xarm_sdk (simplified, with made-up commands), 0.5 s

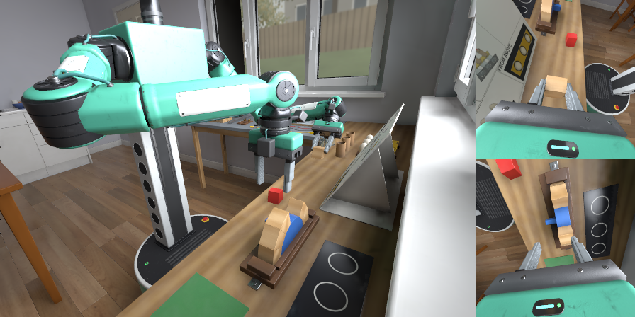R 631 -160 178, -3 -5 -100, 100 -3 -2, 62. L 591 279 112, -3 -75 -66, -100 2 2, 39. Base. Camera 867 -570 430, -59 72 -37, 79 61 -8
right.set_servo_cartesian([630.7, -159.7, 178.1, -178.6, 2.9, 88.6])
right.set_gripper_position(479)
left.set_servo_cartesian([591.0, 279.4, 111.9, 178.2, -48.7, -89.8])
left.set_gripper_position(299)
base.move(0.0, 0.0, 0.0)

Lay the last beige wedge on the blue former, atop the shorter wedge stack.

right.set_servo_cartesian([597.6, -143.4, 198.3, -176.2, -19.0, 87.0])
left.set_servo_cartesian([570.3, 179.4, 152.7, 173.9, -58.8, -85.4])
left.set_gripper_position(3)
base.move(0.0, 0.1, 0.0)
